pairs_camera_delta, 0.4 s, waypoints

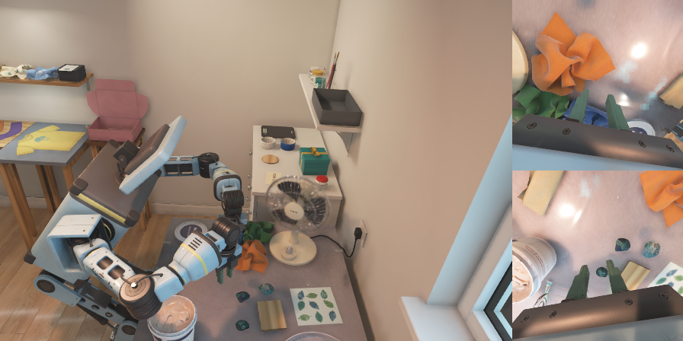R -108 368 1261, -6 85 52, 69 -34 64, 32. L -101 288 1522, -7 85 52, -98 6 -21, 32. Base. Camera 1129, 6 -85 -52

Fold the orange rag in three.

R: position x=+15 y=+21 z=-7 rotation rx=+0.9 ry=-12.8 rz=-7.7 | L: position x=+2 y=+49 z=-10 rotation rx=+0.2 ry=-1.5 rz=-1.3 | base forward=+0 left=+0 turn_left=+0.0
